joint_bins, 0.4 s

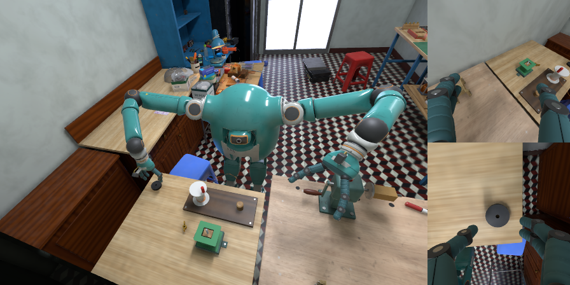R joints 53 108 -43 120 -79 75 -51, 368 -416 49, 1 0 -100, -10 -99 0, 71, tips 0 -45 146, 12 43 146, -12 44 146. L joints 52 111 -16 114 -54 44 -104, 500 278 300, 61 -54 -58, -67 -74 -1, 126, tips 0 75 146, 12 -74 147, -12 -74 147. Torso joints 445. Base. Camera 849 133 830, -68 -26 -68, -25 96 -12

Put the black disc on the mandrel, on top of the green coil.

123 116 124 126 115 124 133 131 128 132 129 128 125 128 128 125 128 128 128 128 128 129 128 128 255 128 128 128 128 128 128 128 128 128 128 128 128 128
